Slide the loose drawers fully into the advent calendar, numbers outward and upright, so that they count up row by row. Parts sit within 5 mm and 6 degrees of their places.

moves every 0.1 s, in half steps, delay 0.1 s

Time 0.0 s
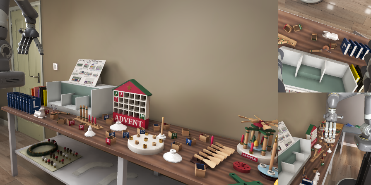C509 R291486595500600500404500529152t500408676i530590678m500590678r470590678e312396500

hold
Ri500503499r500503499
Ri500513494r500513494
Ri500520490r500520490
Ri500528483r500528483
Ri500521485r500521485
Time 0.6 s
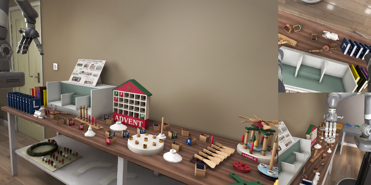C509 R291486595500600500404500529152t500407676i530611668m500590678r470611668e312396500

Ri500511491r500511491
Ri500505496r500505496
hold
Rt500501500i500507494m500499500r500507494
Rt500509500m500491500
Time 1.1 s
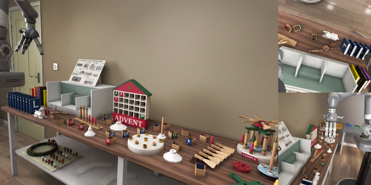C509 R291486595500600500404500529152t500407676i530621661m500590678r470621661e312396500

R501500502t500512500i500503497m500488500r500503497
Rt500511499m500489499
R501500502t500509499m500490499
Rt500507500m500489500
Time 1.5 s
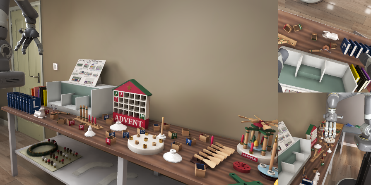C509 R291486595500600500404500529134t500420676i530624657m500577678r470624657e312396501

Rt500507500m500488500
Rt500507500m500488500
Rt500507500m500488500
R503502501t500508500m500488500
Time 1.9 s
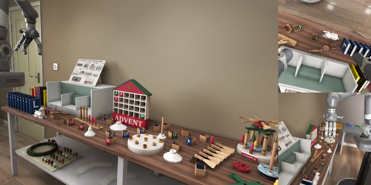C509 R291486595500600500404500529108t500429676i530625657m500560678r470625657e312396501

R514506503501504497500t500508499m500488500
R526514508501508494500t500509500m500488500
R540522511501510494500t500509500m500489500
R554530511502512492500t500510500m500495500
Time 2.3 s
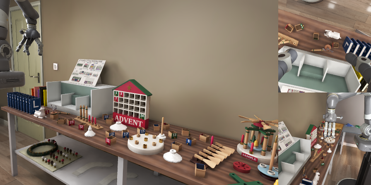C509 R297489596503600501406503534085t500438676i530625657m500546678r470625657e313396502

R568536515504516488500t500510500m500495500
R579542515504520488500t500510500
R592546512505522485500t500510500m500498500
R604552509506524482500t500502500m500495500e502504518
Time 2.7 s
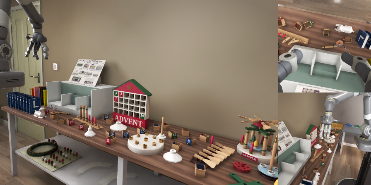C509 R314498600513599502412510547070t500449676i530625657m500542678r470625657e314397505

R613556504507526481500t500511498i500495504m500481496r500495504e501506521
R618558498507526481500t500505500i500501500m500501500r500501500e505508520
R630560490508528479500t500505500i500501499m500506501r500501499e509508523
R636562480510528478500e507508524
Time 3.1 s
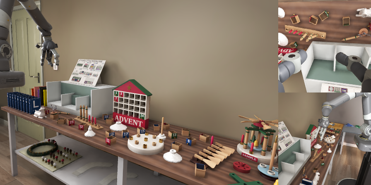C509 R337510600525597503424518562056t500456676i530623658m500535677r470623658e316399510

R638564469510526478500e509508525
R638562457510526478500m500501500e510510527
R637560448510526478500e510512527
R633560437509526480500e510514527
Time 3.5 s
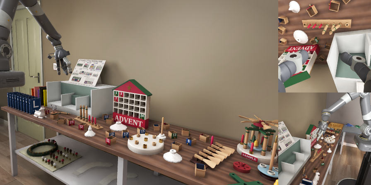C509 R372525591542591501445524580062t500457676i530624657m500541678r470624657e318401516

R625558425510524482500e510514527
R618554413511522484500e510514527
R607550406510522487500
R595546402509518488500
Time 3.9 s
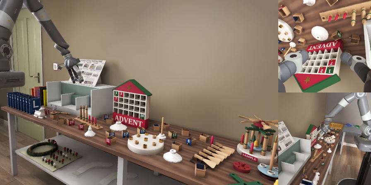C509 R395536575551586500461524589062t500457676i530624657m500541678r470624657e321404523

R582540405508512490500
R568532416509506495500
R558524427506498499500
R548518440503490501500
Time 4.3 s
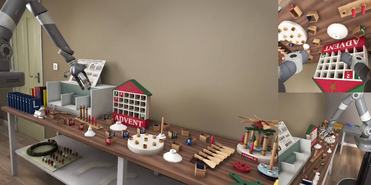C509 R414545554555583502468519593062t500457676i530624657m500541678r470624657e323407528

R536514452499484503500
R527510464499478506500e505516523
R521508469497474507500e505516523
R511508472494470509500e504516521
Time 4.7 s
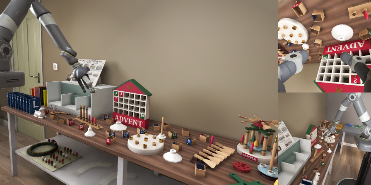C509 R420548546551586509453519586062t500457676i530624657m500541678r470624657e324411533

R506504475493468511500e506514517
R498504473490468513500e508512516
R492504468489468516500e508512516
R485504464489470516500e508514516
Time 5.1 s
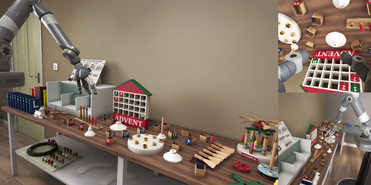C509 R420548541541590514434519573062t500457676i530624657m500541678r470624657e326414537

R481504462489472516500e507512512
R477502458487474517500e507512512
R476498456487478517500e506512513
R476496456488480519500e506510513
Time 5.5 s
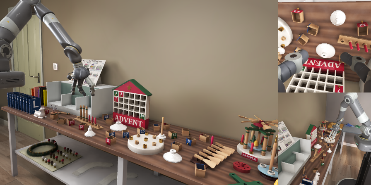C509 R415549532526596513418515555062t500457676i530624657m500541678r470624657e327416539

R473496456488482519500e506512513
R474496457489484516500e505510511
R476494461491486515500e504508510
R479492461490490513500e504508510
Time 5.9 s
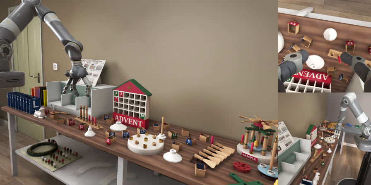C509 R408548521510599507409507541062t500457676i530624657m500541678r470624657e328417541

R479492466491492512500e502508508
R483492473493492511500
R486494478494494509500
R490496483494496506500
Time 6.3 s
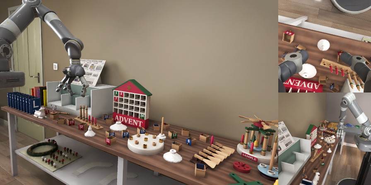C509 R404546514502600502406502535062t500457676i530624657m500541678r470624657e329418542

R494498490496498505500
R497498495
hold
hold
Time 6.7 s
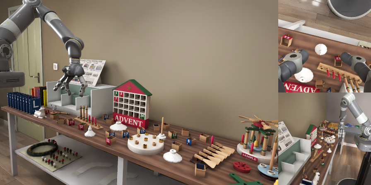C509 R403546513500600500406500534062t500457676i530624657m500541678r470624657e329419542

hold
B496500495
B486500482
B472501464
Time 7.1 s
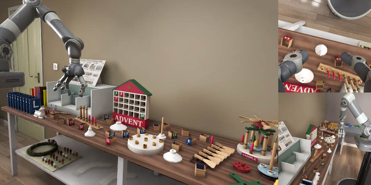C509 R404546506500600499407500538062t500457676i530624657m500541678r470624657e330419540

B459502449
R500498493 B452502441
B452503441
R498500501 B458502445
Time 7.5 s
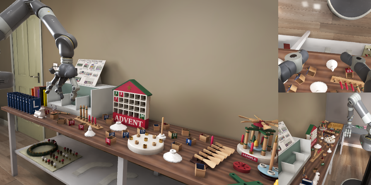C509 R402546468500600500416500554062t500457676i530624657m500541678r470624657e335419517

B467501459
B481501477
B497500488
R502502508 B513500485
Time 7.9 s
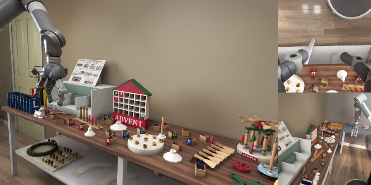C509 R400546456500600500419500559062t500457676i530624657m500541678r470624657e337418505

B528500468
R504500502 B540499451
B548498439
B552497435
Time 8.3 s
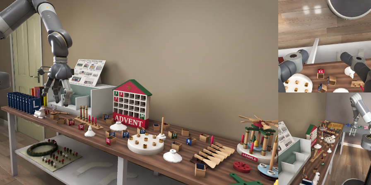C509 R411546456500600500428500569062t500457676i530624657m500541678r470624657e355419512

R502502499 B550497438
B544498447
B533499461
B519500477
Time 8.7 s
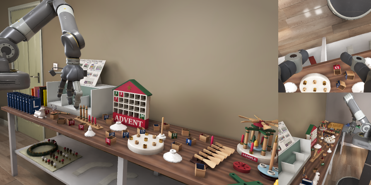C509 R425546452500600500440500580062t500457676i530624657m500541678r470624657e378419517

R494498499 B508500494
R496498500 B508500511
B516500526
B527501540
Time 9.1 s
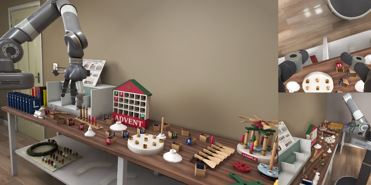C509 R428546457500600500438500579062t500457676i530624657m500541678r470624657e381419522

B535501551
R500500504 B542502559
B547503566
B550503571
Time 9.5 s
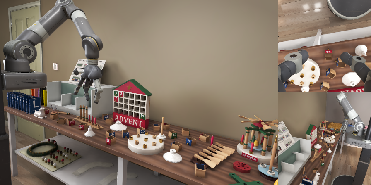C509 R442546495500600500423500564062t500457676i530624657m500541678r470624657e382419544

B551503572
B551503573
B549503570
B545503564
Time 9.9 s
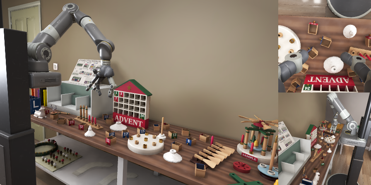C509 R448546537500600500411500546062t500457676i530624657m500541678r470624657e378419572

B539502555
B532502544
R500498496 B523501533
B513501519
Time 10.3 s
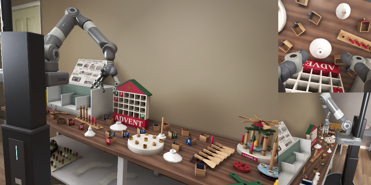C509 R447546559500600499406500535062t500457676i530624657m500541678r470624657e373419589

hold
R501500494
hold
hold
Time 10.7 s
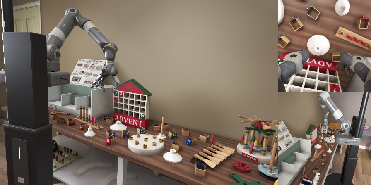C509 R447546560500600500406500534062t500457676i530624657m500541678r470624657e373419590

hold
hold
hold
R504512483503500498500m500499500 B500500500
